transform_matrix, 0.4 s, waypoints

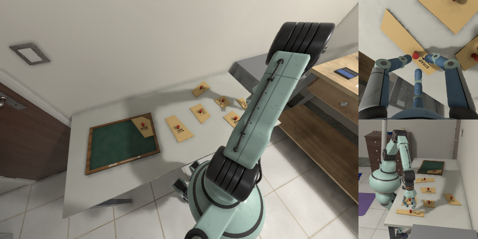R 71 -562 73, 1 0 -100, 100 -7 1, 33, tips 0 -24 146, 21 12 147, -21 12 146. Base. Camera 25 161 680, 40 -38 -83, -69 -72 0
matrix: 0.068 0.998 0.006 0.071 0.998 -0.068 0.003 -0.562 0.003 0.005 -1.000 0.073; gripper: 0.033; thumb: 0.000 -0.024 0.146; index: 0.021 0.012 0.147; middle: -0.021 0.012 0.146
base: 0.000 0.000 0.000

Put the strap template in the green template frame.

matrix: 0.069 0.998 0.000 0.064 0.998 -0.069 -0.003 -0.572 -0.003 0.000 -1.000 0.060; thumb: 0.000 -0.025 0.146; index: 0.022 0.012 0.147; middle: -0.022 0.013 0.147
